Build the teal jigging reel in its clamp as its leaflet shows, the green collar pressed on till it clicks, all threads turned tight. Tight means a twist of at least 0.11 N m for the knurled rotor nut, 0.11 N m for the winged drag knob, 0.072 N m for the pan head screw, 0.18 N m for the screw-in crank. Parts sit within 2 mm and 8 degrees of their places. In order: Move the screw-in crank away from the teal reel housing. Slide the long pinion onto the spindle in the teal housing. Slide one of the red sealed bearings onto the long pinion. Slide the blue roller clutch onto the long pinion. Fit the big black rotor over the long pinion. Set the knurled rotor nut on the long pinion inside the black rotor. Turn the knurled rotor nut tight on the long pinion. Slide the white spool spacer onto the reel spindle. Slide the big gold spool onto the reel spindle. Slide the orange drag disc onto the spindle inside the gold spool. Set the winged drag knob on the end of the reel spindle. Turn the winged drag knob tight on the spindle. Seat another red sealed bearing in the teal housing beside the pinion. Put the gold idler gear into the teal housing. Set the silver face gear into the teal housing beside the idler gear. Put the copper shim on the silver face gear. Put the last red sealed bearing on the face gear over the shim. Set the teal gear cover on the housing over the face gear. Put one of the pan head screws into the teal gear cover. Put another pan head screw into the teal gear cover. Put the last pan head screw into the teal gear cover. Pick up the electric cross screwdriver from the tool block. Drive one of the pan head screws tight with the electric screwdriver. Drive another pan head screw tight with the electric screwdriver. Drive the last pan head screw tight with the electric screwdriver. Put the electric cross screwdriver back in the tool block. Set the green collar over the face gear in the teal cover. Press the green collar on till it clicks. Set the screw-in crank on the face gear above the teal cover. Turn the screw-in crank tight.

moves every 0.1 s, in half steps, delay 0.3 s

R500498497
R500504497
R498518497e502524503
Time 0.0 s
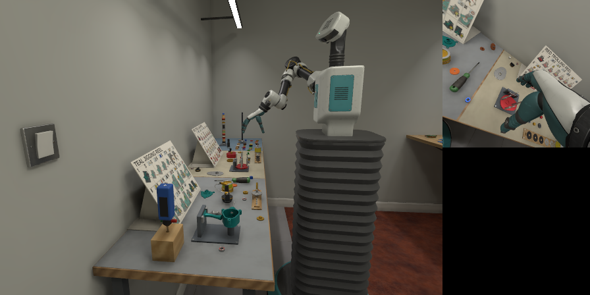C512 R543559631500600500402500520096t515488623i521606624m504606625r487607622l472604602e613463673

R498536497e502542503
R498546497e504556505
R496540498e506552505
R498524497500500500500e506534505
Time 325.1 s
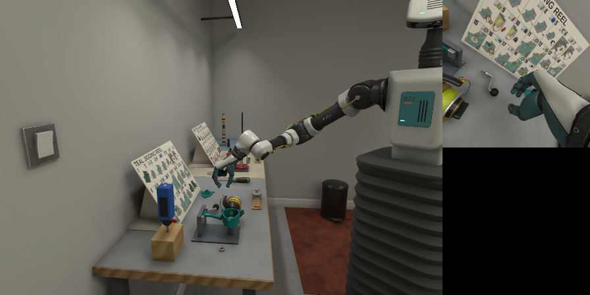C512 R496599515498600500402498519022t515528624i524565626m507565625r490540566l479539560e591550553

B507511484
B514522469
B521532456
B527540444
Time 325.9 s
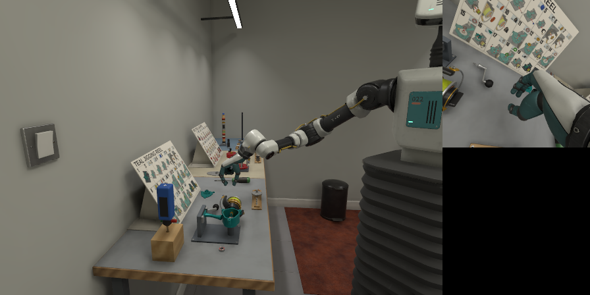C512 R507598521498600500406498534022t515528624i524565626m507565625r490540566l479539560e608550543

B534547430
B530543437
B525537447
B518528460
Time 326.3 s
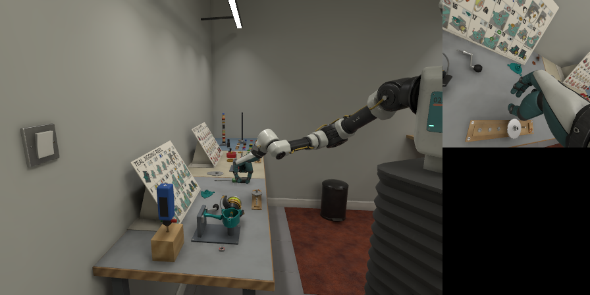C512 R522599528498600501416498553022t515528624i524565626m507565625r490540566l479539560e626550527

B512518473
B506508487
hold
hold
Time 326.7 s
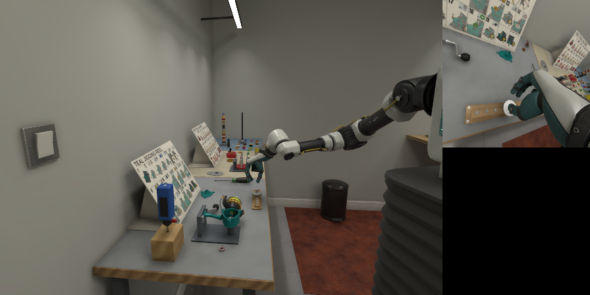C512 R533599530499600501424498565022t515528624i524565626m507565625r490540566l479539560e635550516

hold
hold
hold
hold
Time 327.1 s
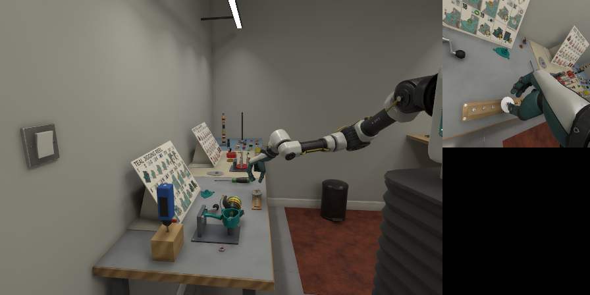C512 R534599531499600501425498566022t515528624i524565626m507565625r490540566l479539560e636550516

hold
hold
R510506510501512502500
R519512521502524503500
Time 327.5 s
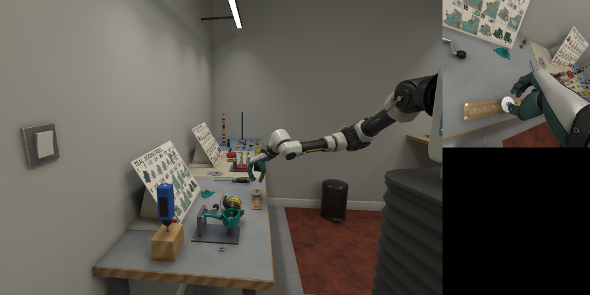C512 R534599530498600501425498566022t515528624i524565626m507565625r490540566l479539560e636550515

R522518526504530502500
R517516522504528502500
R510510513504518502500
hold
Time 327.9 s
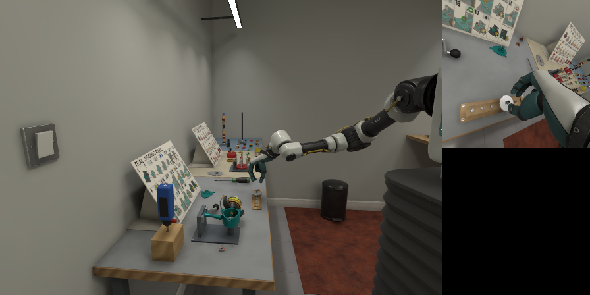C512 R536601533497600502432497573022t515528624i524565626m507565625r490540566l479539560e637551514

hold
hold
R490516500
R482534499
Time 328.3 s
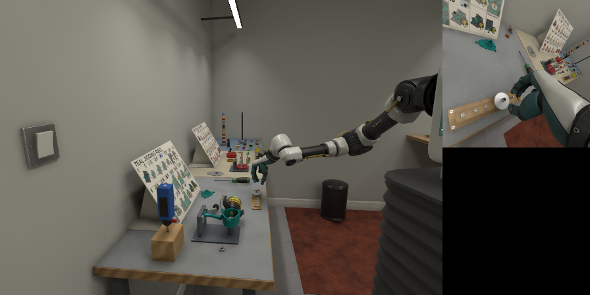C512 R538603536497600504440495580022t515528624i524565626m507565625r490540566l479539560e636554513

R480542497
R488534497500498500500
R496528498
R500520497
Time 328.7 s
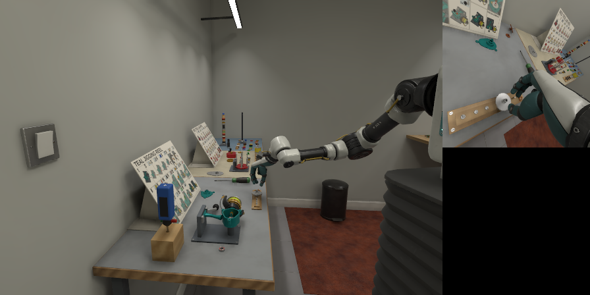C512 R536608536497600504440495580022t515528624i524565626m507565625r490540566l479539560e633561506

R502512499
R502506499
hold
hold
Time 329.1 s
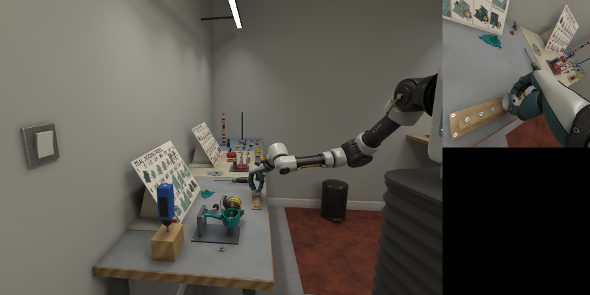C512 R535613536497600504440495580022t515528624i524565626m507565625r490540566l479539560e632564503

R500498497
hold
hold
Rt500505500i500494500m500495500
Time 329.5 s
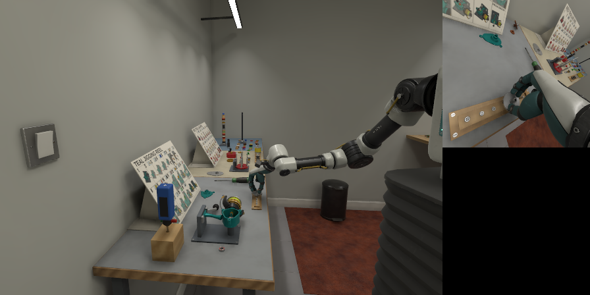C512 R535614536497600504440495580022t515528624i524565626m507565625r490540566l479539560e632564503

hold
R502496499t500505500i500494500m500495500
Rt500505500i500494500m500495500
Rt500504500i500494500m500495500
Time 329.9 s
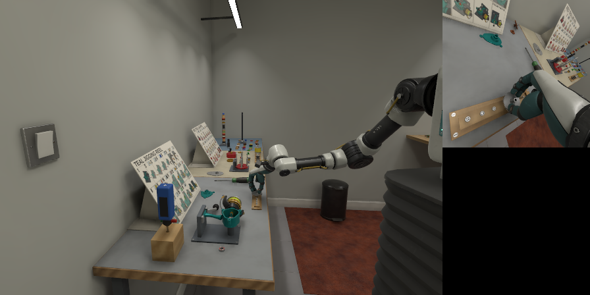C512 R535614536497600504440495580017t515531624i524562626m507563625r490540566l479539560e632565503

Rt500505500i500493500m500494500
Rt500503500m500494500
Rt500504499i499498499m500498499r500500499
Rt501508497i499497498m499497497r500500497l500501498
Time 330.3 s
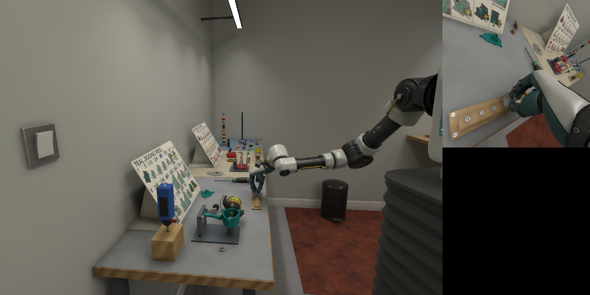C512 R535614536497600504440495580005t515536625i524554626m507557626r490540566l479539560e632564503

Rt501511496i499497498m499496497l501500497
Rt500508497i500501499r500500497l501501497
Rt500507498i501501500m500493498r500500497l501501497
Rm500493497r500500497
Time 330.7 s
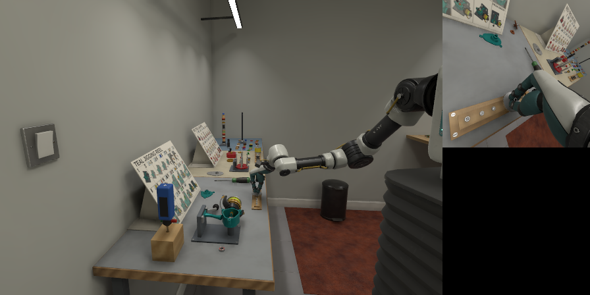C512 R535614536497600504440495580000t515538624i523547625m506556626r490540565l478539558e632564503

Rt499506499i501503501r500500497l500500498
Rt499507498i501505501r500501497l500500498
R500492497
R499472496
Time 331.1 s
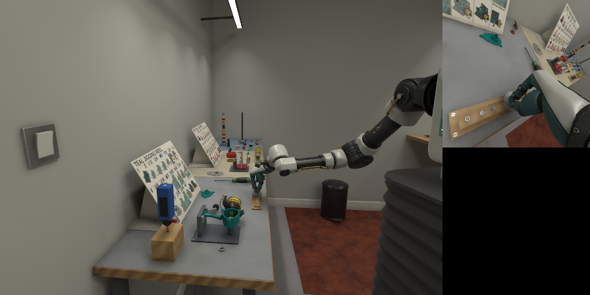C512 R535614536497600504440495580000t516538624i522544623m507556626r490540561l479540555e632564503

R495448486r500501499l500501499
R484434459501496502500
R471432429501494502500
R462442405500492503500t498508498i501504501m499492497r499501499l500500499
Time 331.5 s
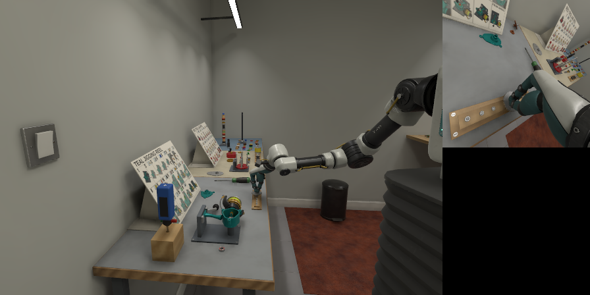C512 R535611536497600504440495580000t516539624i522545624m507556626r490541559l479540553e632563505

R458450396500490503500t498509497i501503501m499492496
R459458391500490503500t498510497m499491496r500501498l500501499
R460460389500490503500
R462462388500490503500r500501499
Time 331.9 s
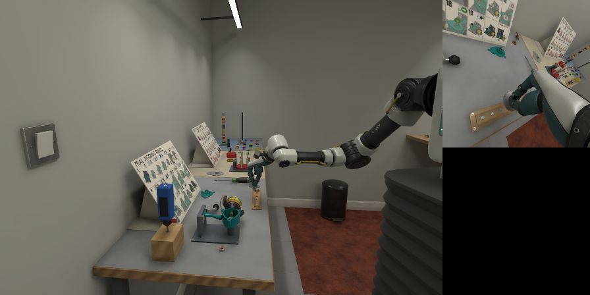C512 R529600522495600504437494577000t516539624i522545624m506556626r490542557l478541552e626568497

R463466390498490501500t498509497
R460468387498490501500
R459472388499490498500
R455476389499490498500
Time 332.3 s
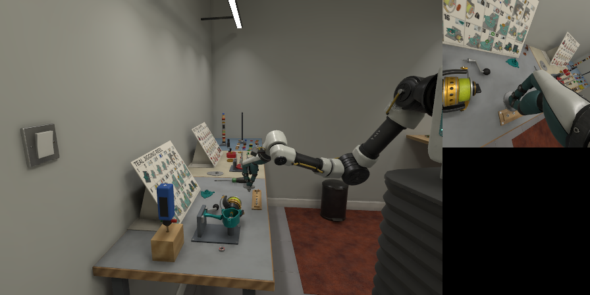C512 R521593501493600504432493572000t516539624i522545624m506556626r490543556l478542551e615577476

R452484388500490497500
R447498392502488499500
R446510398503488498500
R456516420503490498500
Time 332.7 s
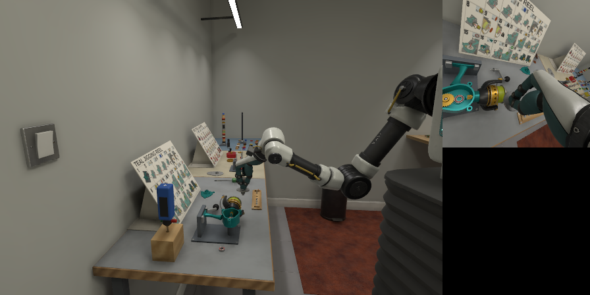C512 R512588479494600502427494568000t516539624i522545624m506556626r490543556l478542551e603578453

R469514443502494499500
R486508473500496500500t497508497i501504501
R497502490500498500500
hold
